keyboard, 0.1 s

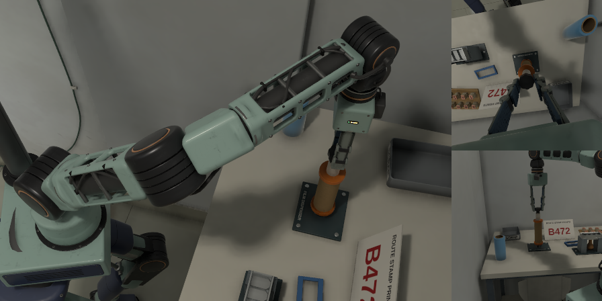R 214 871 594, 1 100 0, 16 0 99, 35. Base. Camera 1116, 0 83 56, 100 1 0

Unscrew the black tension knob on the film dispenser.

> q12 x35
